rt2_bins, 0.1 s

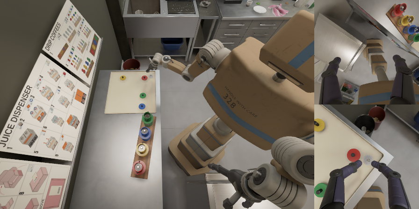R 65 -741 108, 0 -42 -91, -100 1 0, 22, tips 0 -20 146, 0 19 146. L 383 142 559, 0 0 -100, 0 -100 0, 126, tips 0 75 146, 0 -74 147. Base. Camera 567 -12 1134, -29 -36 -89, -79 62 0

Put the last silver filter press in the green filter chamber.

0 127 126 119 127 128 126 210 128 128 128 128 128 128 128 128 128 128 128 128 0 128 128 128 128 128 128 128 128 128
